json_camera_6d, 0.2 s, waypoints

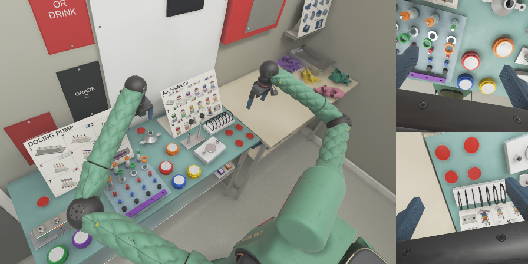R 312 -159 1308, -12 65 75, -76 42 -50, 110. L -276 -47 1136, -12 65 75, 76 -42 50, 110. Base. Camera 1152, 12 -65 -75
{"right": {"position": [0.312, -0.159, 1.308], "rotation": [0.641, 0.626, -0.445, -0.758, 0.424, -0.495], "gripper": 0.110}, "left": {"position": [-0.276, -0.047, 1.136], "rotation": [-0.641, -0.626, 0.444, 0.758, -0.423, 0.496], "gripper": 0.110}, "base": [0.000, 0.000, 0.000]}

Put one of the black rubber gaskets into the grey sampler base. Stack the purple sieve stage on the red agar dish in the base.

{"right": {"position": [0.310, -0.160, 1.316], "rotation": [0.593, 0.650, -0.475, -0.796, 0.385, -0.468], "gripper": 0.110}, "left": {"position": [-0.282, -0.033, 1.130], "rotation": [-0.647, -0.622, 0.441, 0.752, -0.428, 0.501], "gripper": 0.092}, "base": [0.000, 0.000, 0.000]}
